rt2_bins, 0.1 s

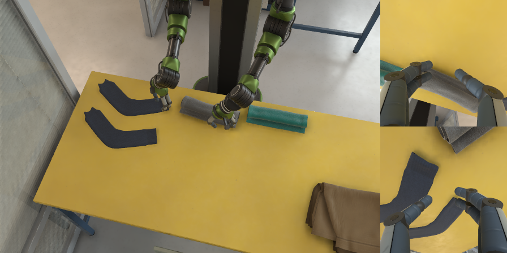R 439 -241 910, 14 0 -99, 58 81 8, 40, tips 0 -29 145, 12 28 147, -12 28 146. L 492 52 910, 0 0 -100, 32 -95 0, 40, tips 0 29 145, 12 -28 146, -12 -28 146. Base. Camera 1259 141 2328, -45 -14 -88, -23 97 -3

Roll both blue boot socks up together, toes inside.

0 128 128 128 128 128 128 173 128 128 128 128 128 128 128 128 128 128 128 128 128 128 128 173 128 128 128 128 128 128 128 128 128 134 104 128
